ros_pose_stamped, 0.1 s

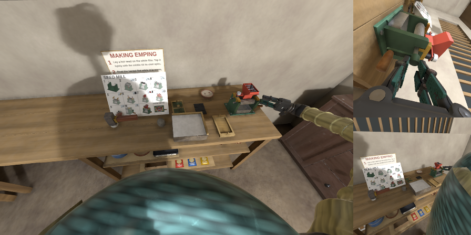R 868 -524 95, 35 94 0, 1 0 100, 23. Camera 127 10 675, 63 10 -77, 15 -99 0
pose: {position: {x: 0.8684, y: -0.5235, z: 0.0949}, orientation: {x: 0.128, y: 0.696, z: 0.696, w: 0.120}}
gripper: {position: 0.0232}

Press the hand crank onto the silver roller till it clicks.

pose: {position: {x: 0.8684, y: -0.5233, z: 0.0952}, orientation: {x: 0.129, y: 0.695, z: 0.697, w: 0.120}}
gripper: {position: 0.0000}
